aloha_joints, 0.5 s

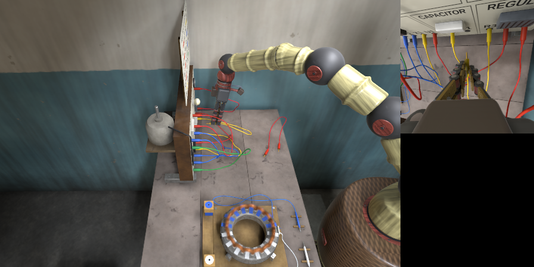R joints 42 47 17 55 18 64 -57, 649 -452 103, 16 23 -96, 13 -97 -21, 9. Torso joints 229. Base. Camera 596 461 984, 10 -68 -73, -99 -11 -3
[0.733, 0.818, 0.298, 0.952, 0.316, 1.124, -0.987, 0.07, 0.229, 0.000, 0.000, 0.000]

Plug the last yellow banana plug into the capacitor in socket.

[0.690, 0.917, 0.263, 0.857, 0.315, 1.121, -0.922, 0.00, 0.229, 0.000, 0.000, 0.000]
